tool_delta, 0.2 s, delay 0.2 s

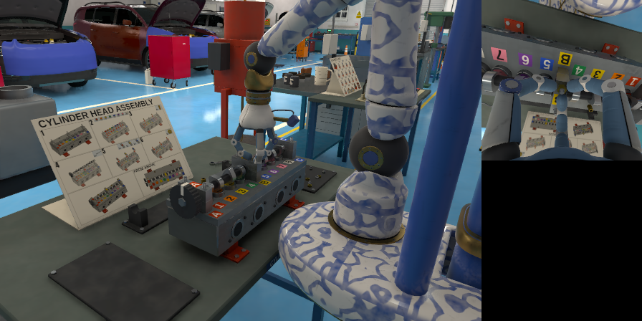R 45 329 838, 0 100 0, -79 0 -61, 18, tips 0 -17 133, 15 9 133, -15 9 133. Base. Camera 507, 1 37 93, 100 -2 0

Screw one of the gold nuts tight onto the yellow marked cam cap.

R500500500500500458487t500508500i494496500m506497500 B500500500
